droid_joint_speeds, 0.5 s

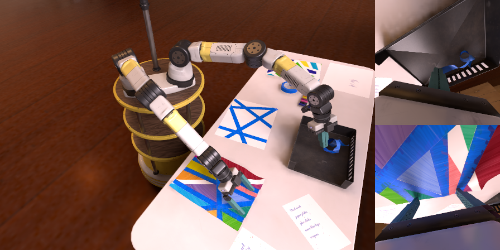R joints -15 83 20 51 -12 13 -28, 821 275 18, 45 51 -73, -75 66 0, 110. L joints 60 72 56 45 -71 57 -10, 681 700 99, 27 24 -93, -17 96 20, 1. Camera 1220 3 929, -71 9 -70, 19 98 -7

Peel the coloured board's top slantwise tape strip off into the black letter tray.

[0.00, 0.00, 0.00, 0.00, 0.00, 0.00, 0.00, 0.00, -0.04, 0.17, 0.01, -0.09, -0.09, -0.07, -0.02, 0.62]
